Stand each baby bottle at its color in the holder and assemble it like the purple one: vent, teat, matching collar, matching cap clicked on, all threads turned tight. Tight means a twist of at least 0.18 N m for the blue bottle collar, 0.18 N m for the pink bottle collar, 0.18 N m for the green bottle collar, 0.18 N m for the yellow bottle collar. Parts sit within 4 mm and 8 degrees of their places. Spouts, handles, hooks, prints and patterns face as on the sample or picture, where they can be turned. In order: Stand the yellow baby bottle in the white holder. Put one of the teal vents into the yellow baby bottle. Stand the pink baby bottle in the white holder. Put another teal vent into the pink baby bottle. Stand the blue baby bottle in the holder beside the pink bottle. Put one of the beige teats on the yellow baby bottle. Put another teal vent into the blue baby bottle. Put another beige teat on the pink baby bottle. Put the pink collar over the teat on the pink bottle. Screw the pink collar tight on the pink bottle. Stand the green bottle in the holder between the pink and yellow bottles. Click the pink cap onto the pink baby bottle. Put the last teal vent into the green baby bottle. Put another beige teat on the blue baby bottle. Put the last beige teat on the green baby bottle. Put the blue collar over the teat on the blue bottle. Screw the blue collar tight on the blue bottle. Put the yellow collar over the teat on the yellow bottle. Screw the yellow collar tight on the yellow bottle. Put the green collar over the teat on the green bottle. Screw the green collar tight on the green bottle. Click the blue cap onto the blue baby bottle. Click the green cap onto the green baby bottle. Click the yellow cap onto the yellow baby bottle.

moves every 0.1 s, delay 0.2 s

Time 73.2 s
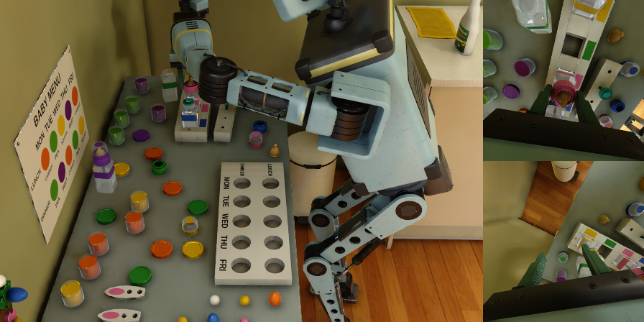C540 R461719692500600500563500422068e532685714 L461735629500600500600500491045e486687556

L500503500500555500500
L500503500500556500500
L500503500500556499500
L500503500500557499500
L500503500500557499500
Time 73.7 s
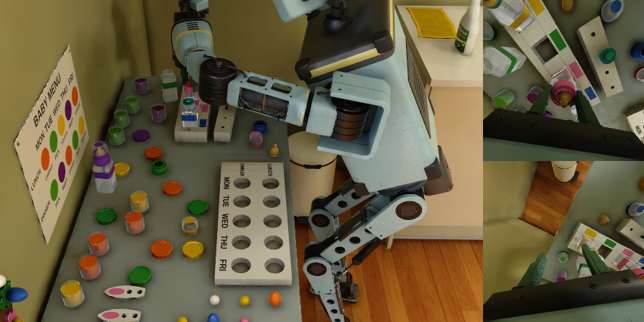C540 R461719692500600500563500422068e532685714 L461736629499600500551500414045e486688556

L500503500500556499500
L500503500500556499500
L500503500500555500500
L501503500500547500500
L500503500500536500512
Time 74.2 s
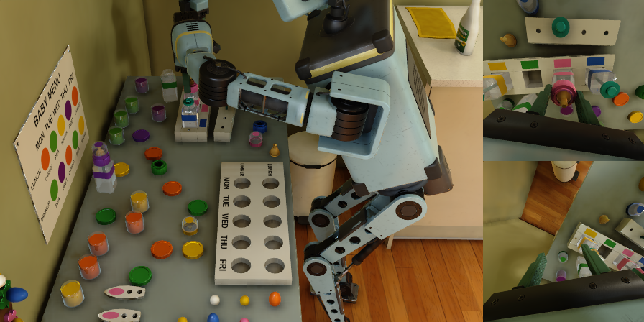C540 R461719692500600500563500422068e532685714 L461736629499600500451500413045e486689556

L500502500499523499500
hold
L500499500500491500500
L500500500500474500500
L500500500500461500500
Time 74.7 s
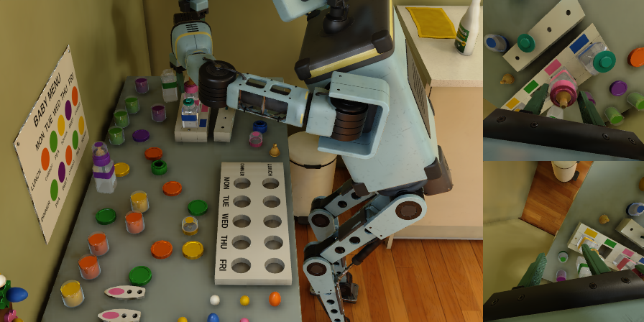C540 R461720692500600500563500422068e532685714 L461736629500600499419499441057e486689556

L501500500500452500500
L500500500500448500500
L500500500500448500500
L500500500500447500500
L500500500499447500500
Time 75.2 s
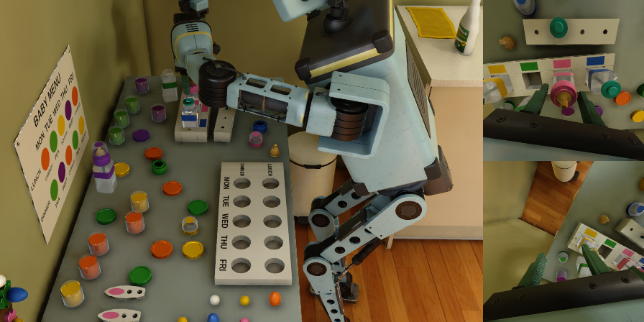C540 R461719692500600500563500422068e532685714 L461736629500600500486500401057e486689556

L500500500499448500500e501496500
L501500500500448500500
L500500500500447501500
L500500500500447501500
L500500500500447500500
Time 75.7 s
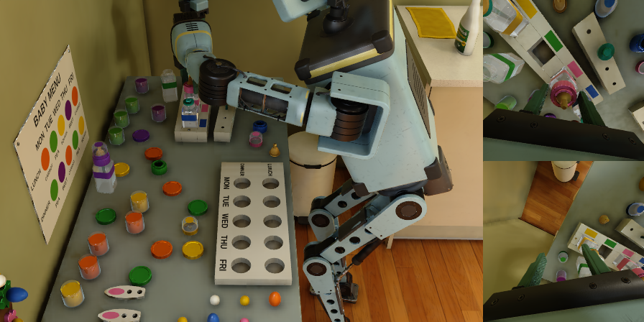C540 R461720692500600500563500422068e532685714 L461736629501600500575499434057e486688556

L500500500500447500500
L500500500500448500500
L500500500500448500500
L500500500500447500500
L500500500500448500500
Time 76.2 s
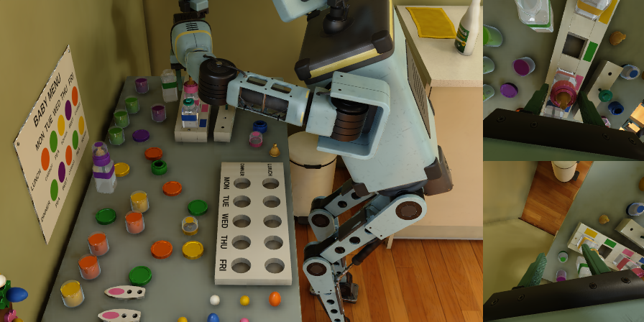C540 R461719692500600500563500422068e532685713 L461736629500600500597500526057e486687556

L500500500500448500500e500494501
L500500500499447500500
L500500500499447500500
L500500500500448500500
L500500500500448500500
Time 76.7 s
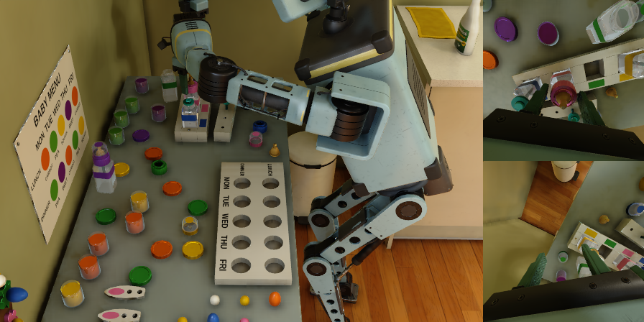C540 R461720692500600500563500422068e532685713 L461736629500600500532500595057e486685556

L500500500500447500500
L500500500500447500500
L500500500500448500500
L499500500499448500500
L500500500499449500500
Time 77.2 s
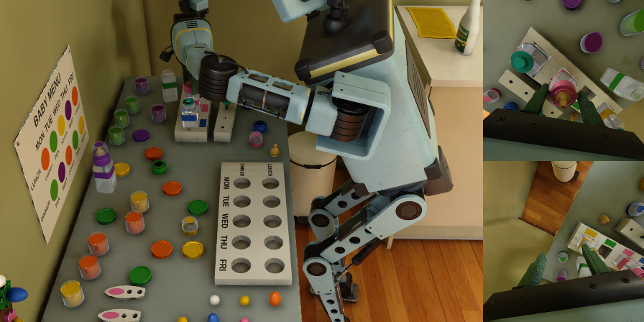C540 R461719692500600500563500422068e532685713 L461736629500600501439499579057e487684555

L500500500500456500500
L500500500500466500500
L500500500500481500500
hold
L500500500500499500500
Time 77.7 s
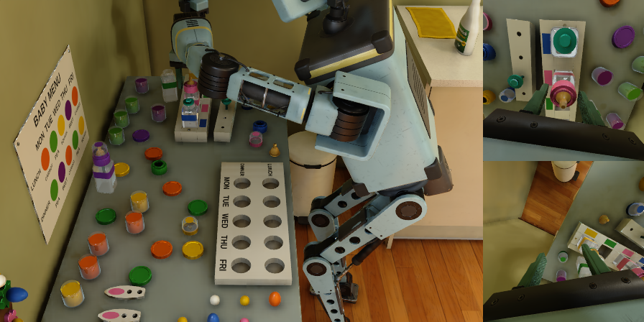C540 R461719692500600500563500422068e532685713 L461736629500600500401500513057e487683556

hold
hold
L500500500500502500484
L500500500500506500500
L500500500500516500500
L500501500500527500500
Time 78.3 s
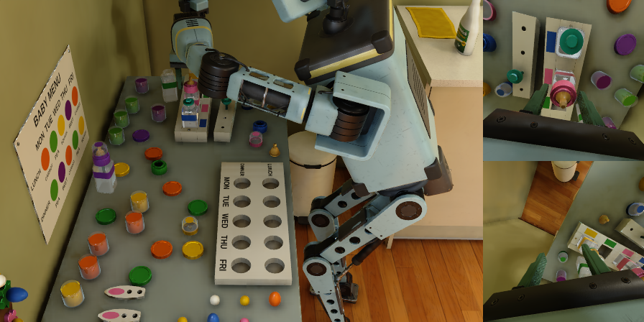C540 R461719692500600500563500422068e532685713 L461736629500600500401500512048e487683556

L500501500500539500500
L500501500500548500495
L500501500500552500500
L500501500500553500500
L500501500500553500500
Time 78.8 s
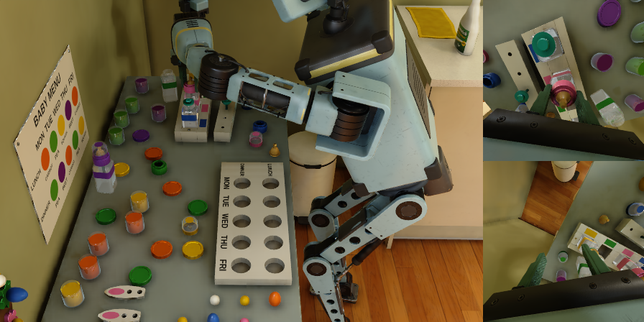C540 R461719692500600500563500422068e532685714 L461736629500600500429500571044e487684556

L500501500500552500500
L500501500500552500500
L500501500500552499500
L500501500500552499500
L500501500500552500500
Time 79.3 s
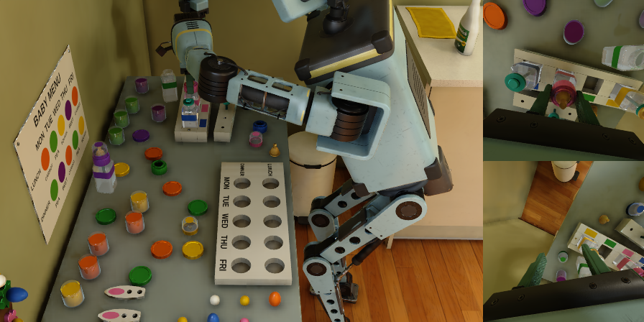C540 R461719692500600500563500422068e532685714 L461736629500600500520500598044e486686556

L500501500501552500500
L500501500501552500500
L500501500500553500500
L500501500500552499500
L500501500500552499500
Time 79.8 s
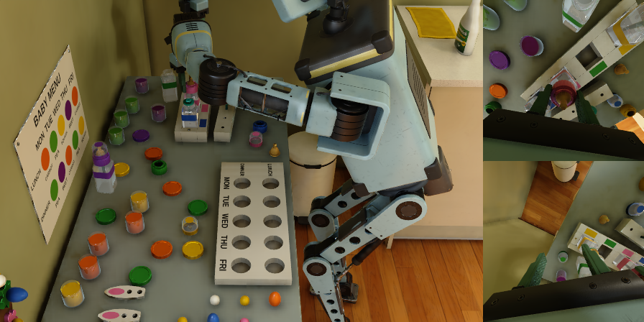C540 R461719692500600500563500422068e532685713 L461737629500600500592500539044e486688556

L500501500500552500500
L500501500500553500500
L500501500500553499500
L500501500500552499500
L500501500500552500500
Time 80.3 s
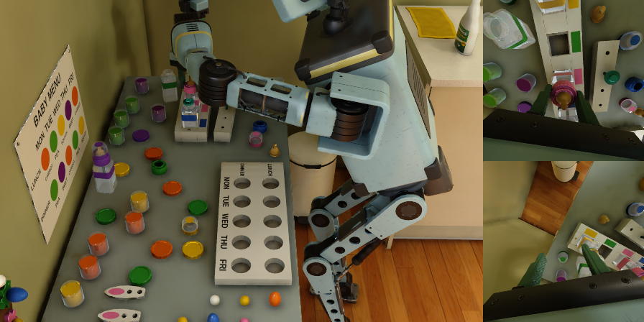C540 R461719692500600500563500422068e532685714 L461737629500600500584500445044e486689556

L500501500500552500500
L500501500500552499500
L500501500500553499500
L500501500500553500500
L500501500500552500500
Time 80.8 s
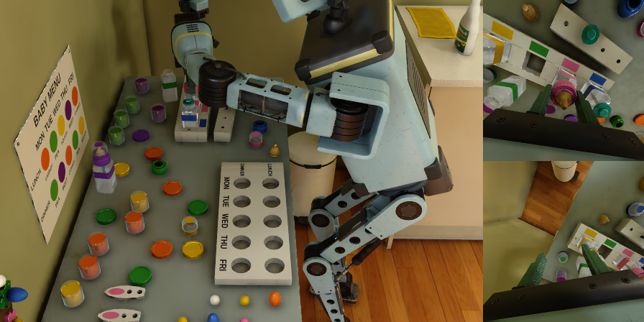C540 R461719692500600500563500422068e532685713 L461737629500600500502500400044e486690556

L500501500500551500500
L500501500500544500500
L500501500500534500513
L499501500500521500500
L499500500
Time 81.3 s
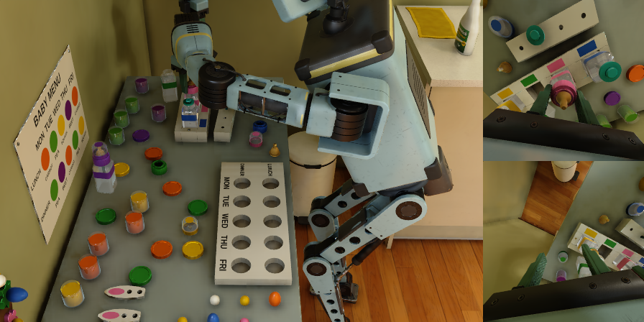C540 R461719692500600500563500422068e532685713 L461737629499600500423500436045e486690556

L500499500500490500500
L501499500500474500500
L500500500499460500500
L500500500499451500500e501496502
L500500500500448500500
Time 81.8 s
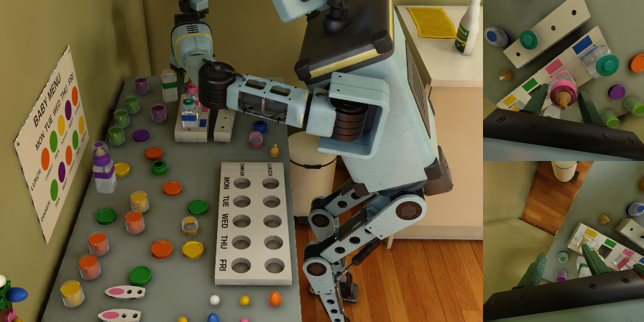C540 R461719692500600500563500422068e532685713 L461737629499600500432500426057e486690556

L500500500500448500500
L500500500500447500500
L500500500500447500500
L500500500500447500500
L500500500500447500500
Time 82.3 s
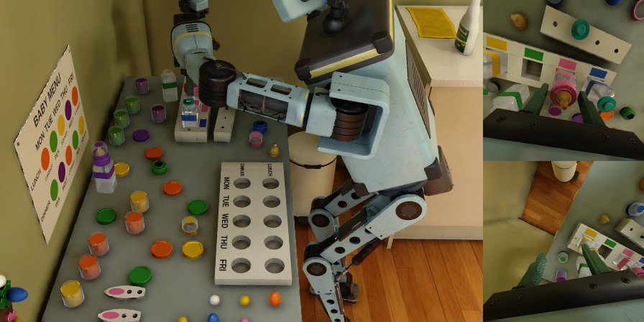C540 R461720692500600500563500422068e532685713 L461737629500600499523499403057e486689556

L500500500500448501500
L500500500500447501500
L500500500500447500500
L500500500500447500500
L500500500500447500500e500496500
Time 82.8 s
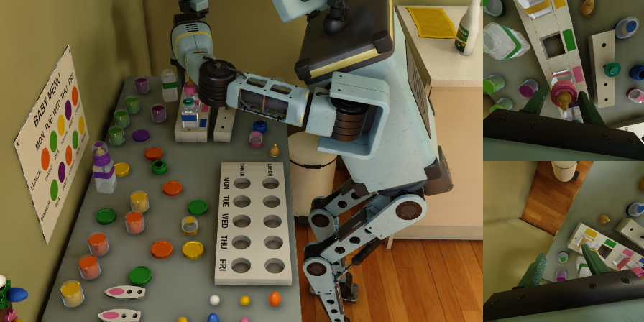C540 R461719692500600500563500422068e532685713 L461737629500600500594500466057e486689556

L500500500500447500500
L500500500500448500500
L500500500500448500500
L500500500499447500500
L500500500499447500500
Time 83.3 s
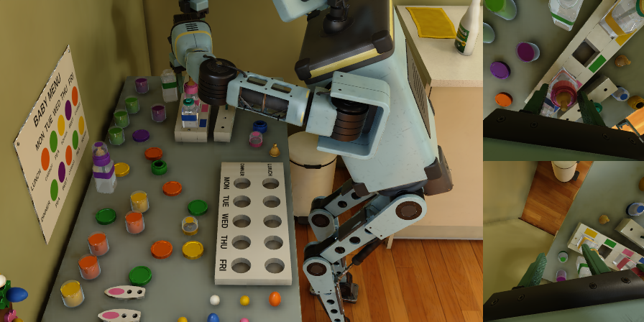C540 R461719692500600500563500422068e532685713 L461737629500600501580499559057e486687555

L500500500500447500500
L500500500500447500500
L500500500500447500500
L500500500500447500500e501492499
L500500500500447500500
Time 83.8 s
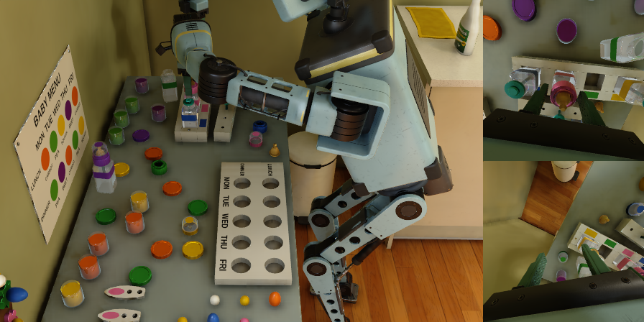C540 R461719692500600500563500422068e532685713 L461737629500600500494500600057e486686556

L500499500500447500500
L500500500499448500500
L500500500499449500500
L500500500500456500500
L500500500500466500500
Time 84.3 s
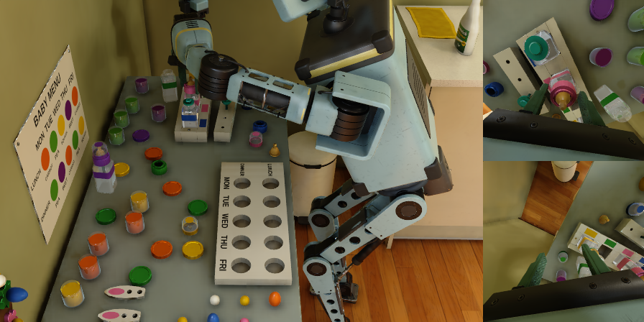C540 R461719692500600500563500422068e532685713 L461737629500600500414500550057e487683556

L500500500500480500500
hold
hold
hold
L500500500500502500483
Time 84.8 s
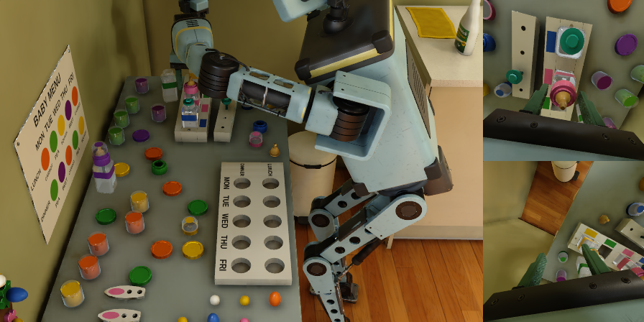C540 R461720692500600500563500422068e532685714 L461737629500600500401500510057e487683556

L500500500500506500500
L500500500500514500500
L500500500500524500500
L500500500500538500500
L500501500500548500495
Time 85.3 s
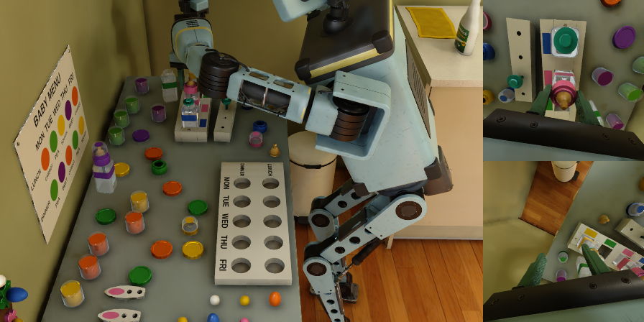C540 R461720692500600500563500422068e532685714 L461737629500600500405499531045e487683556

L500501500500553500500
L500501500500554500500
L500501500500555500500
L500501500500554499500
L500501500500554499500
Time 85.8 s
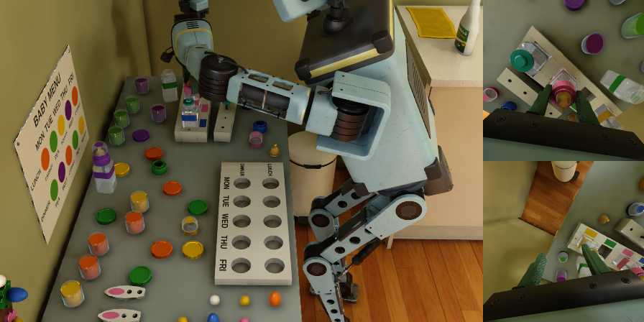C540 R461719692500600500563500422068e532685714 L461737629500600500471499596045e486685556

L500501500500554500500
L500501500500554500500
L500501500500554500500
L500501500500555500500
L500501500500555500500
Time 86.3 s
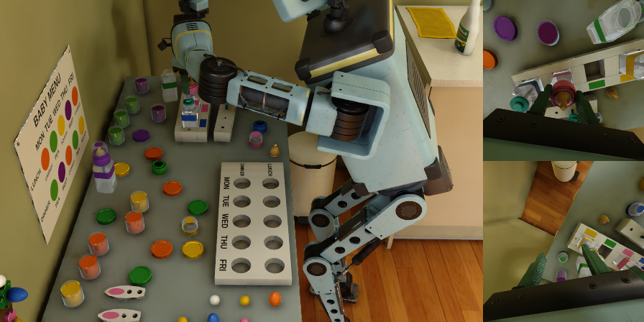C540 R461719692500600500563500422068e532685714 L461737629500600500566500575045e486687556

L500501500500554500500
L500501500500554499500
L500501500500554499500
L500501500500554500500
L500501500501554500500
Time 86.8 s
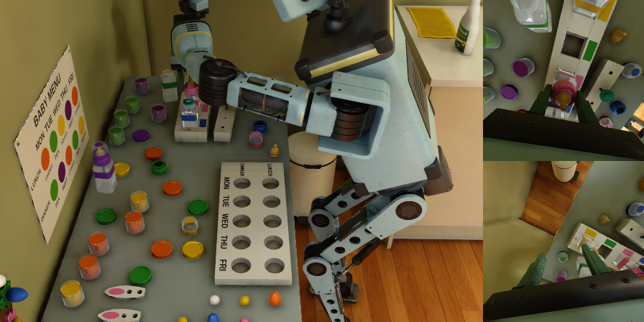C540 R461719692500600500563500422068e532685713 L461737629500600500599500484045e486688556

L500501500500555499500
L500500500500555499500
L500500500500555500500
L500501500500554500500
L500501500500552500500
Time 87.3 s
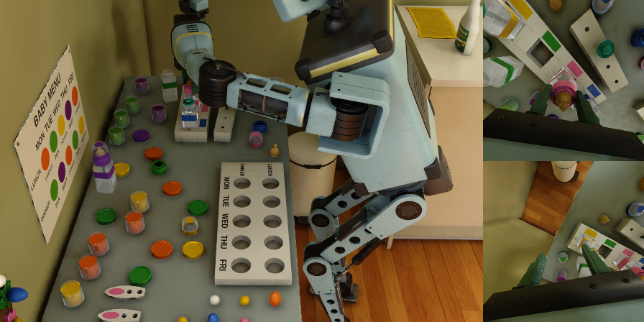C540 R461720692500600500563500422068e532685714 L461737629500600500538500407045e486689556

L500500500500543499500
L500500500500532499500
L500500500500524500500
L500500500500521500500
L501500499500516500500
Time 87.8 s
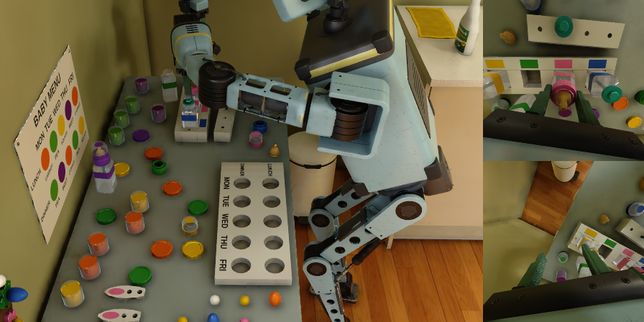C540 R461720692500600500563500422068e532685714 L461738629500600500468500405045e486690556

L500500499500512500500
hold
L499500500499503500500
hold
hold
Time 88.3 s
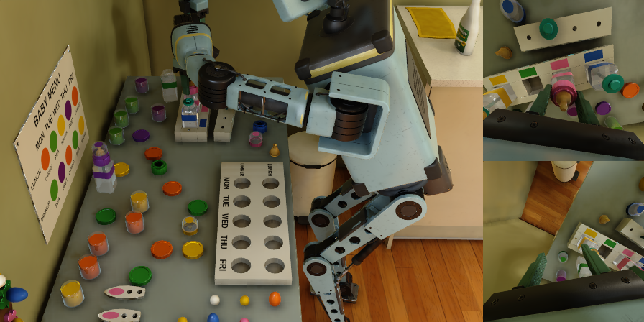C540 R461719692500600500563500422068e532685714 L461738629500600500452500412045e486690556

hold
hold
hold
L500500499500500501517
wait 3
L500496501
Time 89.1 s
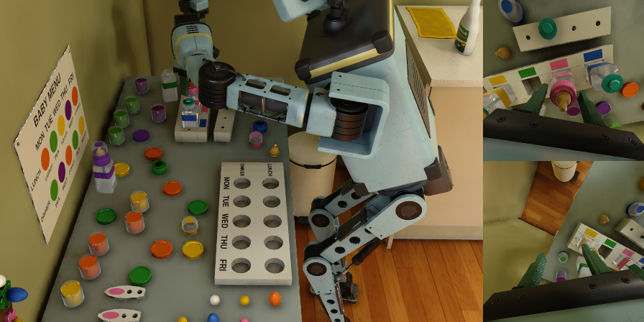C540 R461719692500600500563500422068e532685713 L461738629499600500452500412062e486690556

L500488501
R498500497500503500500 L502478499500501500500
R494501492500507500500 L504471497500502500500
R488503482501509501500 L510474493500502500495
R481506473501510501500e481498480 L519487487500502499500
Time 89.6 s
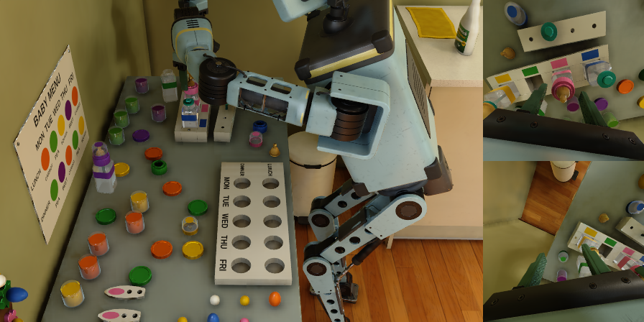C540 R460720690500600500559500419068e531685712 L462729628499600500451499413062e486685556

R476509465500511500500e477498473 L529502480500502499500e493500471
R474510461500511500500 L537514474500503500500e492503465
R474512461500511501500 L542519472500503500500e493507465
R475516463500510500500 L544523471500503499500
R478516468500510500500 L543522472
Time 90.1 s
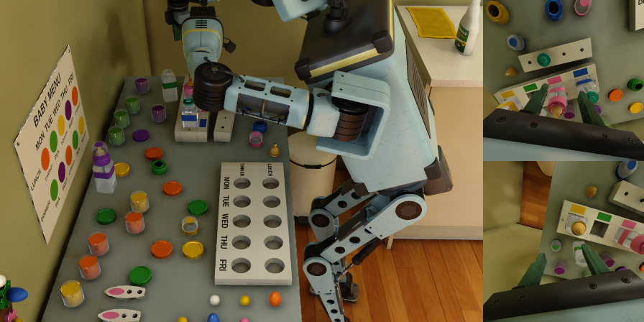C540 R448724672500600500542500409068e519685697 L479731617499600500446499416057e483685541

R483515474500510501500 L543522471500502499500
R488513483500509501500 L543521472500503499500
R492510490500505501500 L543522472500503500500
R496506494 L539521475500503500500
R499503498 L532520480
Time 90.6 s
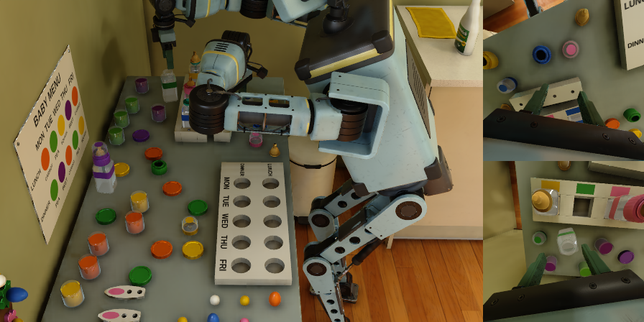C540 R440732659500600500527500404068e512688683 L502742602499600500442499418057e482692527

R500501500500500500500 L523517485499502499500
L514514491499502499500
R500500500 L507509496
hold
hold
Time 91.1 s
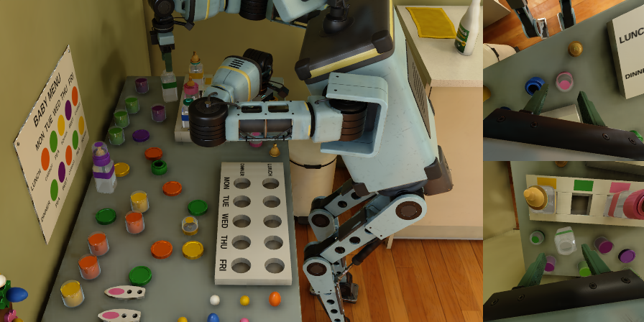C540 R439733659500600500527500404068e512689683 L513751595499600500440499420057e482697524

L500500500
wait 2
R499506498
R499514497
R499522498
R500526500499499500500
R500527500
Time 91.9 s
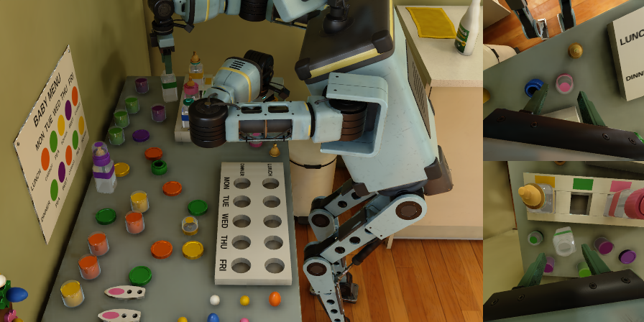C540 R439737658500600500527500404068e511692683 L513751595500600500440499420057e482697524

R500525500
R500520499e500507501
R500513500
R500506500
hold
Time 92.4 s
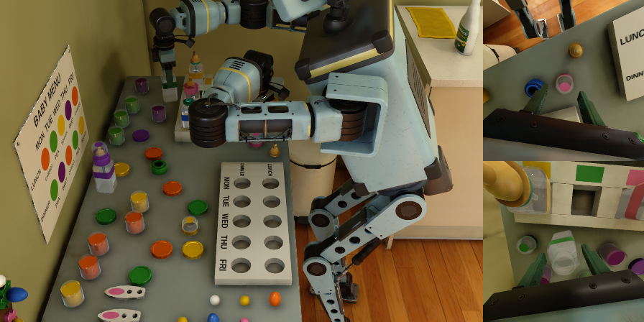C540 R439750658500600500527500404068e512697684 L513751595500600500440499420057e482697524

hold
R501500500500500500468
hold
hold
hold
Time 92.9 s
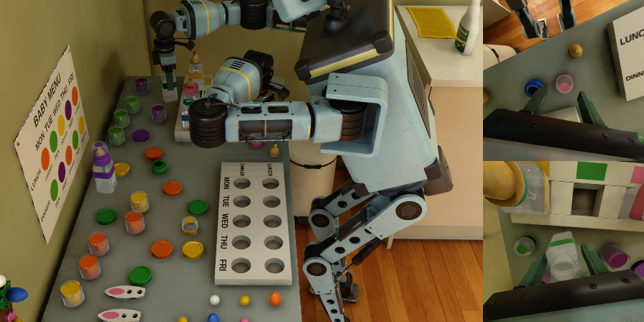C540 R439750658500600500527500404051e512697684 L513751595499600500440499420057e482697524

hold
hold
R499491500
R499481500
R500468500500501500500
R502461499500503500500
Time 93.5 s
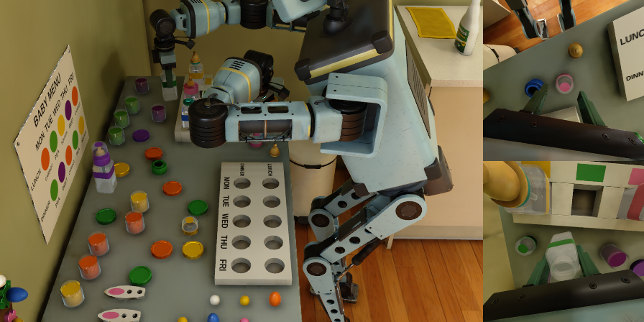C540 R439747658500600499527500404047e512696684 L513751595500600500440499420057e482697524

R508464496500506500500
R516474493501509500500
R529488490500511500500e512491525
R539500486500511499500e515499530
R539508486500511499500e513505526 Le500497500
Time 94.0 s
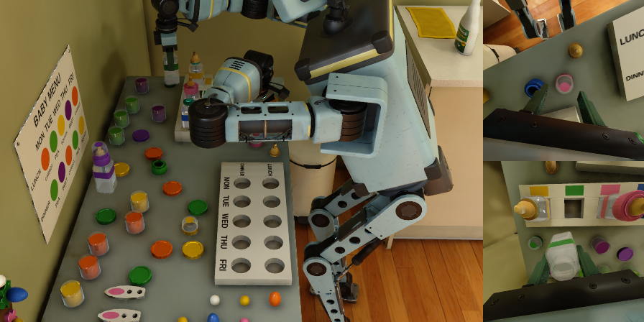C540 R446731655499600500515500401047e515688689 L513751595500600500440499420057e482697524

R533512487500511499500e510509519
R522510490499508500500e508504513
R514511494499504499500e504505507
R506505498500502499500
hold
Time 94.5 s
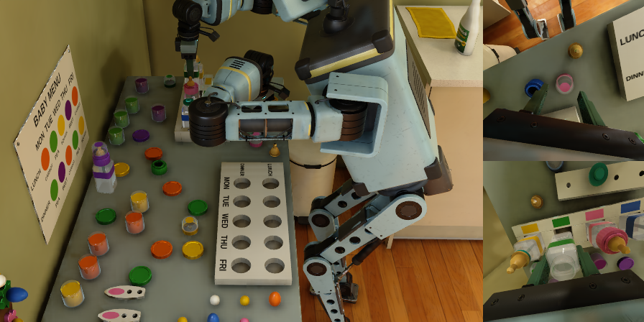C540 R461736650500600500499500400047e520690699 L513751595499600500440499420057e482696524

hold
hold
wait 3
R500506499
R499512498 L500501500
R499518499 L500507499
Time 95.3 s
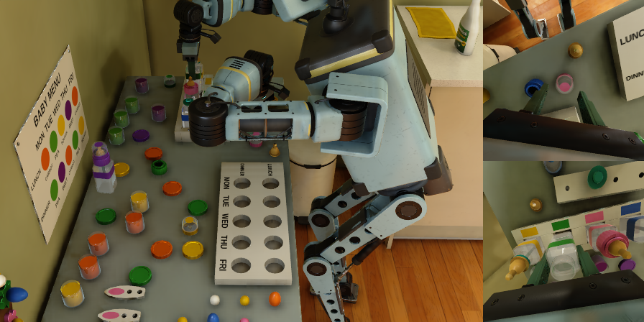C540 R462737650501600500498500400047e519691699 L513751595500600500440499420057e482696524

R500521500 L499514497
R501520500 L499522498
R500515500 L500525499501500500500
R500511500 L501521500
R500508500 L500513500
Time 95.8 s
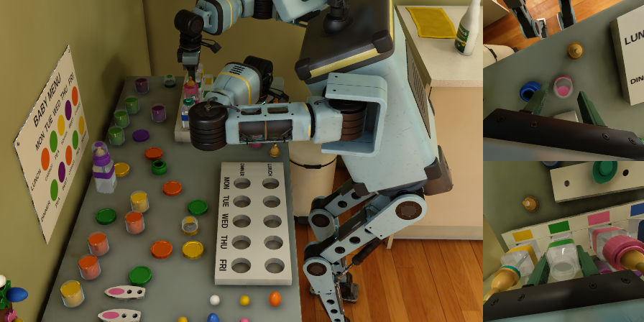C540 R462746649501600501498501400047e519696699 L513758594500600500440499420057e482702523

L500507500
hold
R500503500500500500500
L500500500500500500472
hold
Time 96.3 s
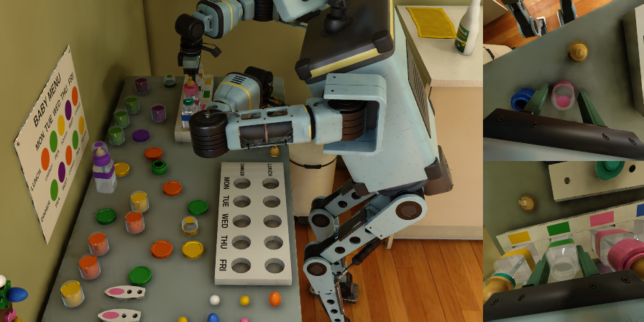C540 R461748649500600500498500400047e520697699 L513763594500600500440500420057e482704523

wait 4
R500500500
hold
hold
hold
R500500500500500500521
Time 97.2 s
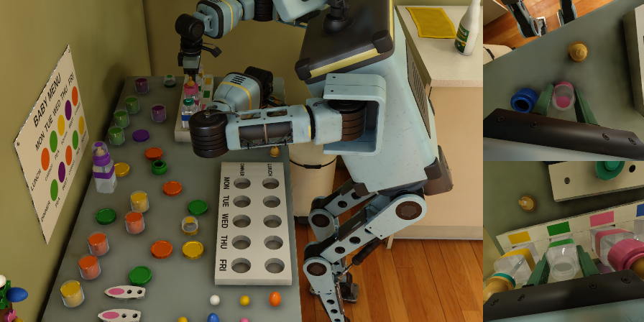C540 R461748649500600500498500400047e520697699 L513763594500600500440500420040e482704523

hold
hold
hold
R500498500
R500492500
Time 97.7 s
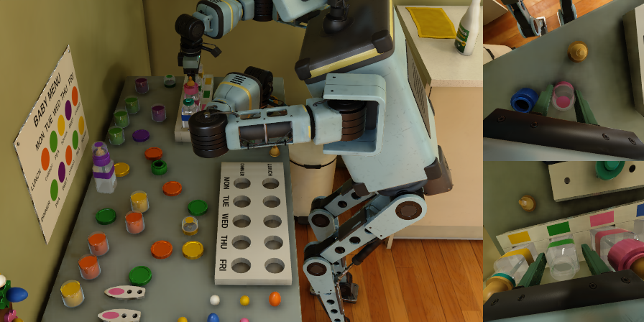C540 R461748649500600500498500400068e520697699 L513763594499600500440500420040e482704523

R500482499
R500468499
R502459500500500500477
R508460502
R518467504e509484511 L500496500
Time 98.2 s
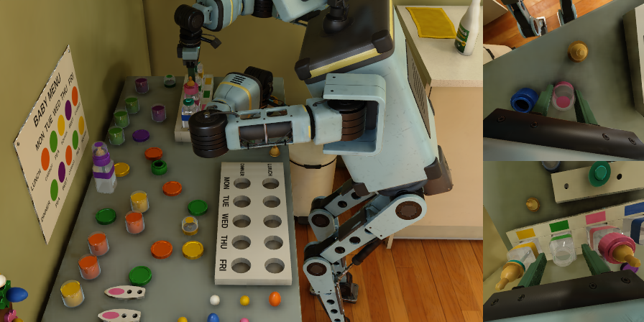C540 R462736649500600500498500400061e519692699 L513763594500600500440500420040e482704523

R532476507e516487520 L500489501
R544484509e522493527 L499477501
R548488509e525494528 L498462501
R550492510 L495457503
R550490510499500499500 L486458510500499499500
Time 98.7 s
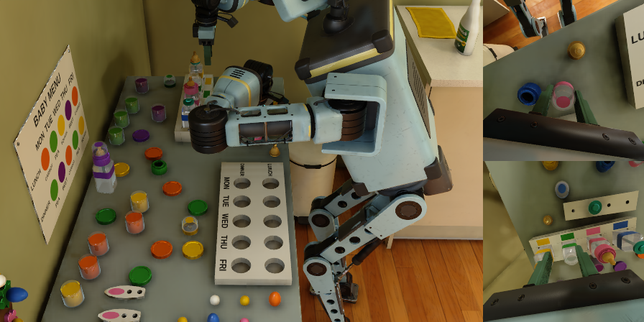C540 R480724653500600501498501400045e529686710 L512753594499600500440500420040e482698523

R551492510 L476466516499498499500
R549491509 L466472524
R545492508 L460477528500499500500
R539496508 L457480529
R530500506 L456480529500498501500
